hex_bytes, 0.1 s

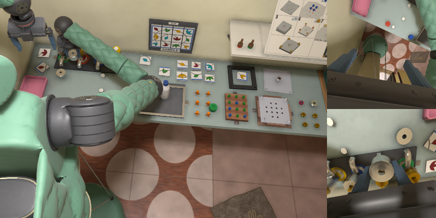R -403 1257 999, 0 100 0, -100 0 -1, 50. L -407 853 707, 0 100 0, 99 0 11, 110. Camera 2200, 5 88 48, 100 -6 0

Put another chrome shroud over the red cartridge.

72F7DF7BE7FE8038349A3800800800800800800000
